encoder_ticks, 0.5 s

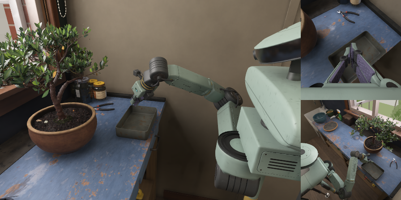R joints 96 99 -54 121 -101 97 60, 628 -297 149, 52 -40 -75, -61 -80 1, 0. Torso joints 555. Camera 381 489 535, 19 -89 -42, -98 -22 1
3140,3175,1431,3424,903,3156,2732,0,555

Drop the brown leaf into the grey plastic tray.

3187,3106,1351,3471,827,3116,2736,0,555
